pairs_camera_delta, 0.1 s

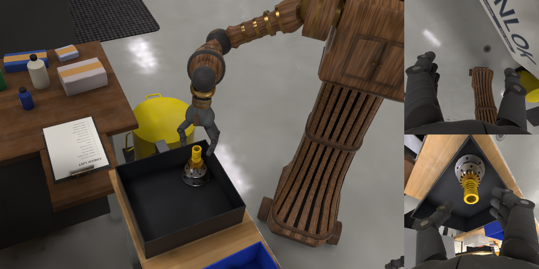R -16 33 1278, -9 85 51, 97 20 -16, 72, tips 0 -45 146, 23 45 147, 0 45 148, -23 45 147. L 580 379 1043, -5 68 73, -93 -29 20, 126, tips 0 76 145, 23 -74 147, 0 -74 147, -23 -74 147. Camera 1125, 5 -68 -73

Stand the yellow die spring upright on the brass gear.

R: position x=+12 y=-36 z=-26 rotation rx=+0.1 ry=+0.0 rz=-0.1 grip=+29 thumb thumb_x=+0 thumb_y=-15 thumb_z=+0 index index_x=+0 index_y=+13 index_z=+0 middle middle_x=+0 middle_y=+14 middle_z=-1 ring ring_x=+0 ring_y=+14 ring_z=+0 | L: position x=+1 y=-1 z=+0 rotation rx=+0.0 ry=-0.1 rz=-0.1
